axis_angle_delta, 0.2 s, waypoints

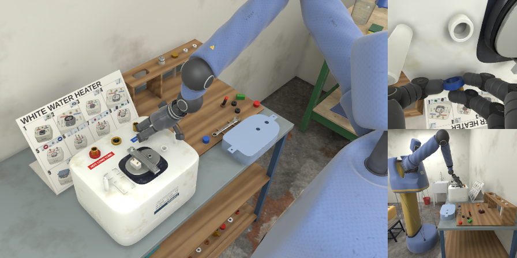R 715 -6 213, 55 17 -82, 0 98 20, 16, tips 0 -24 159, 15 25 161, -15 4 158. Base. Camera -12 527 1113, 50 -52 -70, -67 -74 7

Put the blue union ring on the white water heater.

position: 0.0 0.0 0.0; gripper: 1.5; thumb: 0.0 -0.1 0.0; middle: 0.0 0.1 0.0
base: 0.0 0.0 0.0
